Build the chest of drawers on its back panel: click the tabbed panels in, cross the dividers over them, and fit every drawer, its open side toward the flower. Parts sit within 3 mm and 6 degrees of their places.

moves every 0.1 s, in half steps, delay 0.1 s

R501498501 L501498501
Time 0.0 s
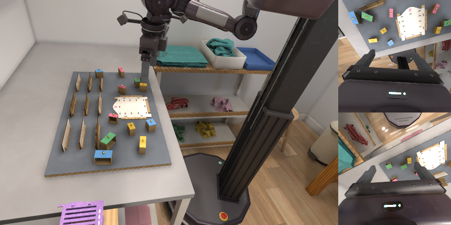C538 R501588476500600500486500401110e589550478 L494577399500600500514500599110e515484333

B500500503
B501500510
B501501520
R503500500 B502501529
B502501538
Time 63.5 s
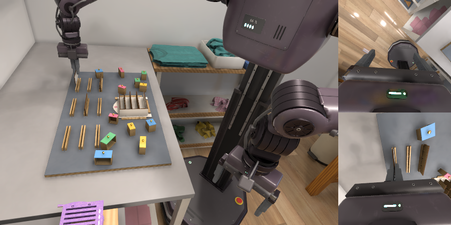C538 R412614454500600500597501522002e475514481 L560612317500600500426500567110e626519296

R534482492500522500500
R563498486500542500500
R592500483501562499500
R616498480500578500500
R629496475499588499500
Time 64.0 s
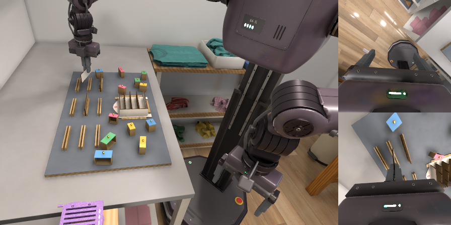C538 R431613450499600501597501475002e483512494 L559612317500600500426500567110e626519296

R635498475499590499500
R634498472499592499500e536500535
R629498472499590499500e531504528
R620500476500582497500e522504517
R597504481500566497500e510502509
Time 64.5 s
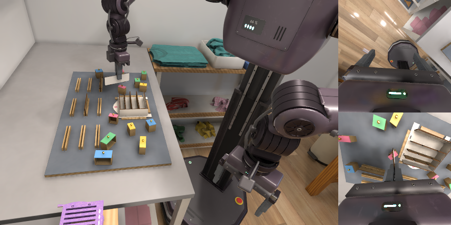C538 R467612443500600500545501411002e494512504 L560612317500600500426500567110e626519296

R570510487500548500500
R541526493500528500500
R515540498
R503538500500502500500
R503530500
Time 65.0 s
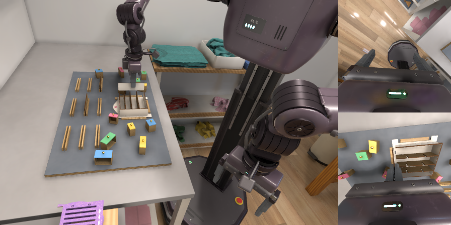C538 R476619441500600501523501403002e492512503 L560612317500600500426500567110e626519296

R504516501
hold
R501498501
hold
hold
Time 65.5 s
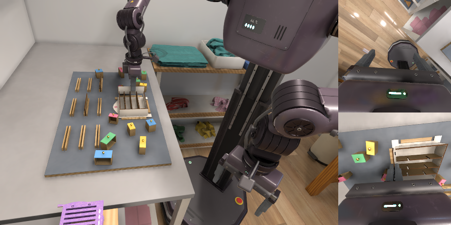C538 R476622441500600501523501403002e490512502 L560612317500600500426500567110e626519296

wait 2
R504500498
R505504497
R505510497
R503514497
R503518497
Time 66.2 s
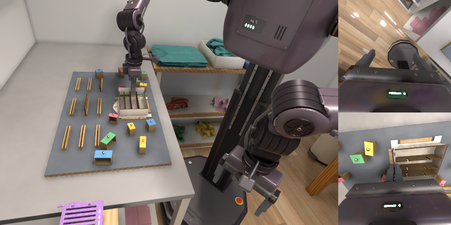C538 R477624440500600501523501403002e489512500 L560612317500600500426500567110e626519296

R503520500
R503518500
R503514500
R503514500
R503516500
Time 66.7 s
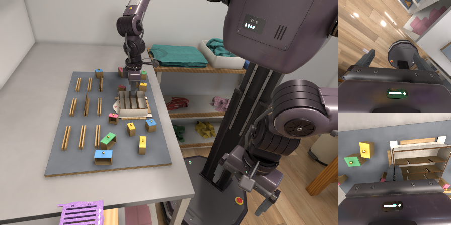C538 R477628440500600501523501403002e487513498 L560612317500600500426500567110e626519296

hold
hold
hold
hold
R503508500499500499511
R503502500
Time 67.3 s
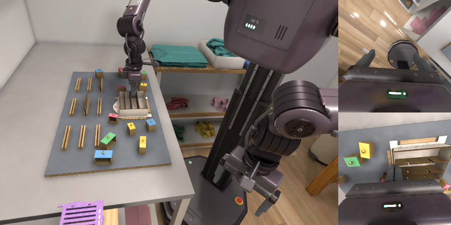C538 R477628440500600501523501403002e487513498 L560612317500600500426500567110e626519296

R503500500
hold
hold
hold
hold
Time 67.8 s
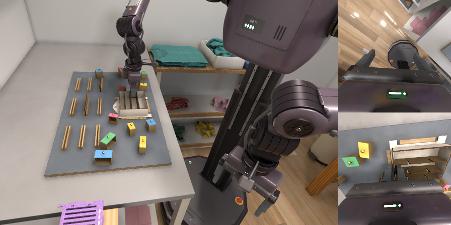C538 R477628440500600500523500403013e487513498 L560612317500600500426500567110e626519296

hold
hold
R501476501
R500452500500498500500
R493444493500490500500
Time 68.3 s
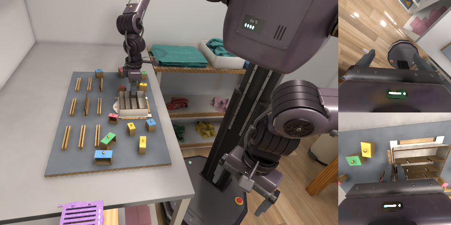C538 R477625440500600500523500403013e488512499 L559612317500600500426500567110e626519296

R481450486501476501505
R459470471501454501500
R438490456500434500500
R420498445500416500500
R413500441500406500500
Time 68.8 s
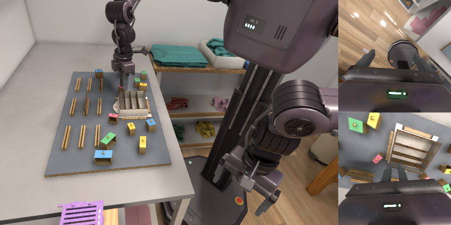C538 R465616432500600500561500421018e486512497 L560612317500600500426500567110e626519296

R411500440500402500500e444498418
R413500439500402500500e449494412
R419500444499410501500e458496415
R431504452499420501500
R450502466500442503500
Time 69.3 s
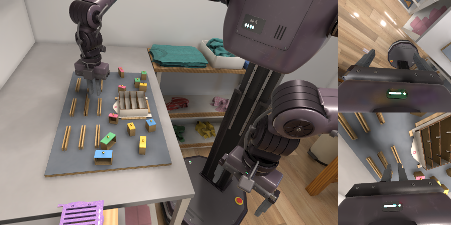C538 R439617415501600500600499506018e471512471 L559612317500600500426500567110e626519296

R470502479500464503500
R488500492499482501500
R499498499
hold
hold
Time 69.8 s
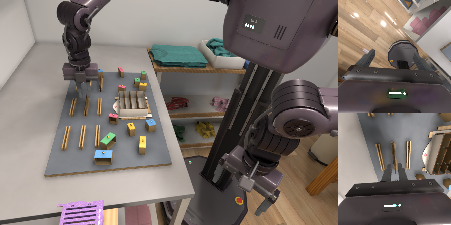C538 R434618412500600500597500523018e469512467 L560612317500600500426500567110e626519296

hold
R503508500
R503518503
R503532503500502500500
R503540503
R503534500
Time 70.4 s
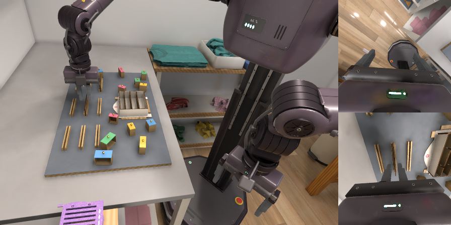C538 R434622412500600500597500522018e469514466 L560612317500600500426500567110e626519296

R503522500500500500482
R504510501
hold
R501498501
hold
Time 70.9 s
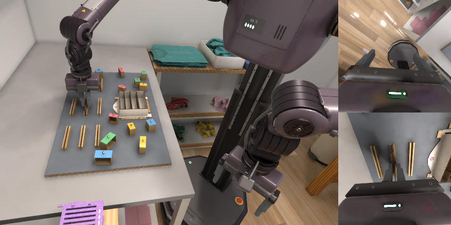C538 R434628412500600500597500522003e469516463 L560612317500600500426500567110e626519296

hold
hold
hold
R503474500
R503448500
R504428501
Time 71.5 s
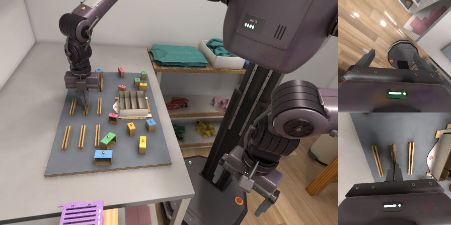C538 R434623412500600500597500522002e469514466 L559612317500600500426500567110e626519296

R506424502501498501500e504472517
R514448502501490501500
R527480503500478500500
R549496506500454500500
R571498507500432500500
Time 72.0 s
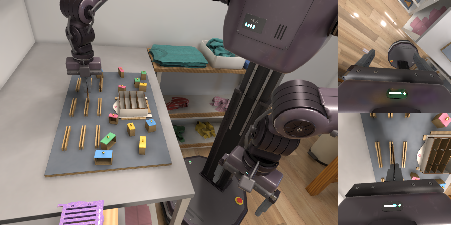C538 R438612413500600500594500535002e470510471 L560612317500600500426500567110e626519296

R591498512500418500500
R603498514500408500500
R606498514500402500500
R606498514501402499500
R599500513501410499500
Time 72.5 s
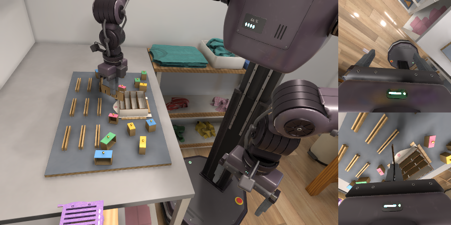C538 R467612416500600500526500597002e476511482 L560612317500600500426500567110e626519296

R584504511500420500500
R563510508500440500500
R541516505500464500500e492498491
R520516502499482499500
R506512500
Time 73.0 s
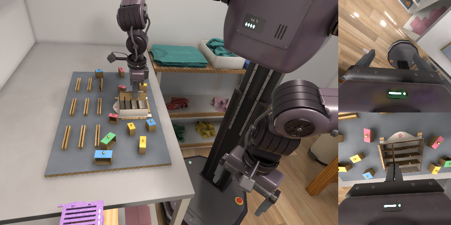C538 R482615418500600500478500598002e476512483 L560612317500600500426500567110e626519296

hold
R501500501
hold
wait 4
R503502503
R503506503
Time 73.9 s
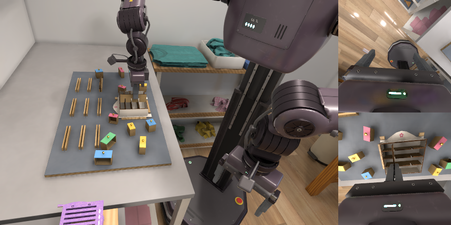C538 R482616418500600499477501597002e476512483 L560612317500600500426500567110e626518296

R503514500
R503522500
R501516501
hold
hold
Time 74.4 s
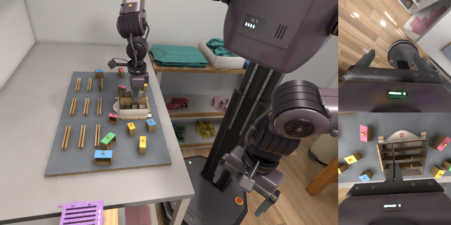C538 R482620418500600500477500597002e475512481 L560612317500600500426500567110e626518296

R503504500
R503510500
R503518500
R503526500
R503528500
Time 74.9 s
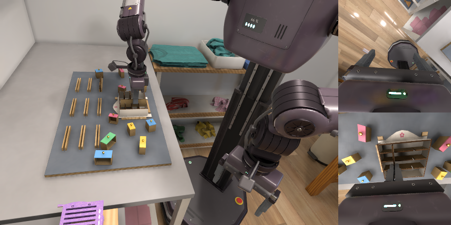C538 R482624418500600500477500597002e474513480 L560612317500600500426500567110e626518296

R503528500500498500500
R501522501
R501514501
hold
hold
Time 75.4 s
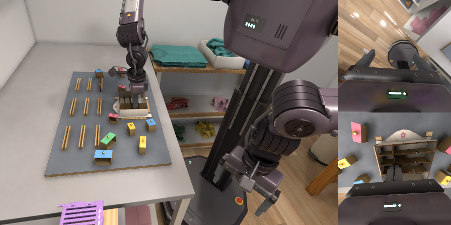C538 R482628418500600500476500597002e473514478 L560612317500600500426500567110e626518296

hold
R503504500500500500511
R503502500
hold
hold
hold
